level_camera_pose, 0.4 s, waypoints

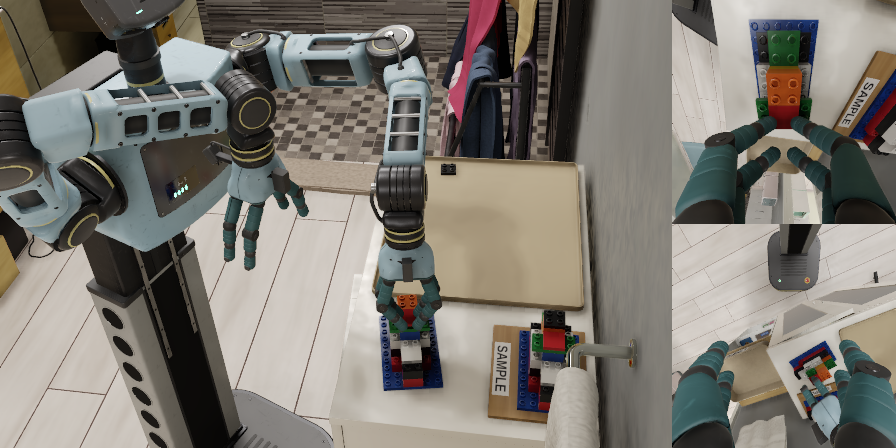R -166 777 918, 0 100 0, 55 0 83, 112, tips 19 -66 131, 19 66 131, -19 66 131, -19 -66 131. L 36 942 884, 1 97 -23, 100 -1 0, 13, tips 19 14 131, 19 -15 131, -19 -11 129, -19 11 129. Base. Camera 1062, -5 64 76, 100 8 0
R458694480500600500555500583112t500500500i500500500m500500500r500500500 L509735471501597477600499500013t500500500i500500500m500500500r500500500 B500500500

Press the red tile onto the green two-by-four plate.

L509737470500598478600500500000t500497499i500505498
